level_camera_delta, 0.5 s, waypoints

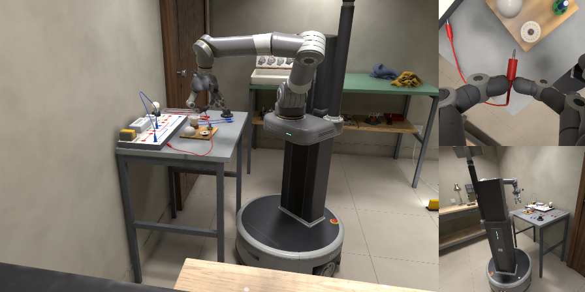R -75 436 1415, -8 98 19, 85 -4 53, 4, tips 0 -16 158, 30 95 176, 0 11 160, -30 95 176. Base. Camera 1396, 0 39 92, 100 1 0

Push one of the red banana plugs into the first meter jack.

R606407502492442497496t500509495i500500500m500487492r500500500 B500500500
